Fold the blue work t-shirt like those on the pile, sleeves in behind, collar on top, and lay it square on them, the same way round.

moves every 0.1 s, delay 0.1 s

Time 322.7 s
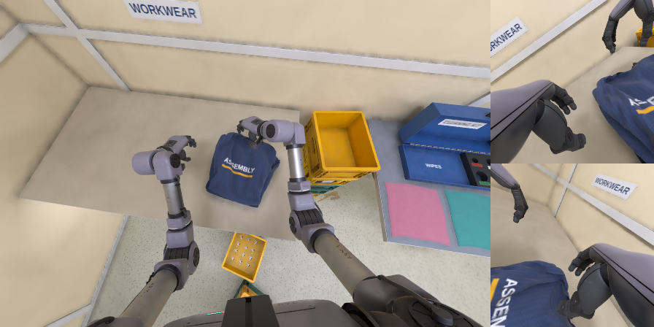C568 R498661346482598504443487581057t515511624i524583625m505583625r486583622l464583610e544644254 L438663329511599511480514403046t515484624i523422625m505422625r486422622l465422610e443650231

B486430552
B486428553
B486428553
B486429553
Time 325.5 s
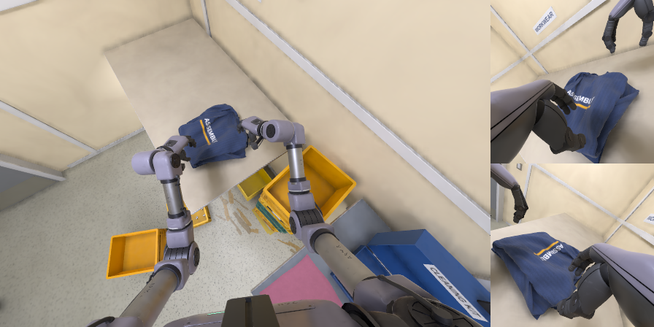C568 R498661346482598504443487581057t515511624i524583625m505583625r486583622l464583610e547644255 L438663329511599511480513403046t515484624i523422625m505422625r486422622l465422610e447650229

hold
hold
hold
R499509497502500500500t500502500i500499500r500499500l500499500
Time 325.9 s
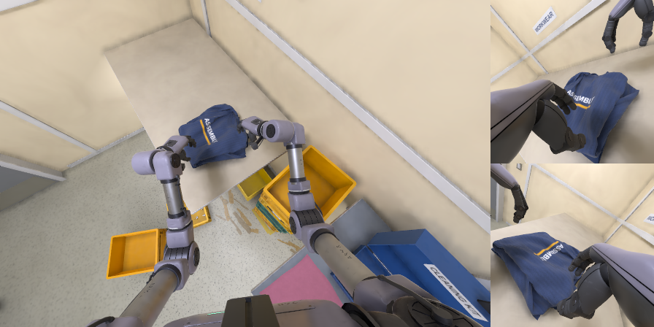C568 R498661346482598504443487581057t515511624i524583625m505583625r486583622l464583610e547644254 L438663329511599511480513403046t515484624i523422625m505422625r486422622l465422610e447650229

R498518493503499500500i500498500m500498500r500498500
R498522491504499500500t500504500m500499500l500498500
R498520493504499501500t500511499i500494499m500497499r500498500l500498500
R498519494504499501500t500501500i500499500m500499500
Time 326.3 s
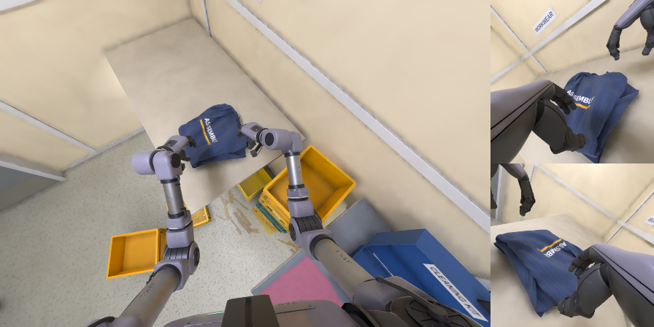C568 R497669343482598509442482579050t515516624i523580625m505582625r486581622l465581610e546647248 L438663329511599511480513403046t515484624i523422625m505422625r486422622l465422610e447650229

R499520494504499500500t500507500i500496500m500497500r500498500l500498500
R499519493504499500500t500496500i500501500
R498519494504499500500t500498500i500499500m500499500
R498519495504499500500m500499500r500499500l500499500
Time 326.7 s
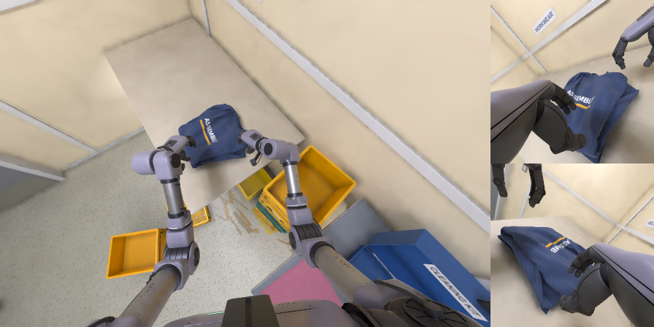C568 R497678340482597514441477577047t515517624i523578625m505579625r486580622l465580610e546649242 L438663329511599511480513403046t515484624i523422625m505422625r486422622l465422610e447650229

R499518495504499501500t500500501m500498500r500498500
R499517496505499501500t500503500i500499500m500499500l500498500
R499518496505499500500t501510499i500495500m500498500r500498500
R499516497504499500500t500502499i500499500m500499500l500498500
